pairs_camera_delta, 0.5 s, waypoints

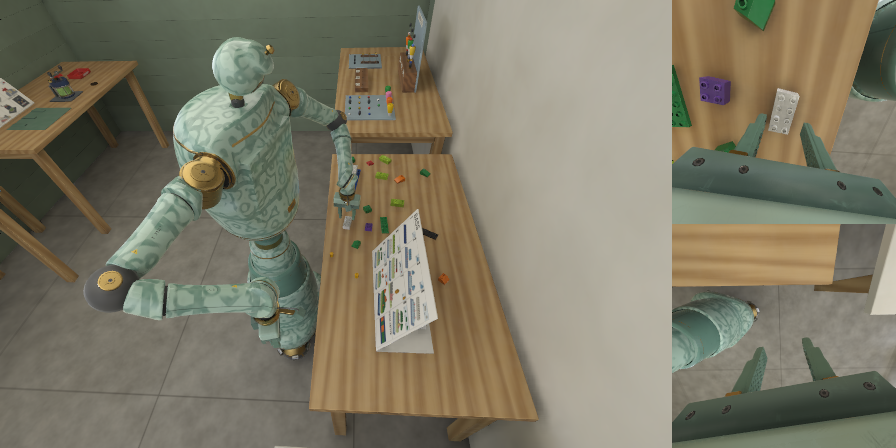R -170 310 890, 3 67 74, 17 73 -67, 50. L 50 -36 1427, 2 67 74, -98 -12 14, 48. Base. Camera 1087, -3 -67 -74

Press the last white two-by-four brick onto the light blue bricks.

R: position x=+0 y=-1 z=+0 rotation rx=-0.1 ry=+0.5 rz=+0.3 | L: position x=+4 y=+7 z=+9 rotation rx=-0.1 ry=-0.1 rz=-0.2 | base forward=+0 left=+0 turn_left=+0.1
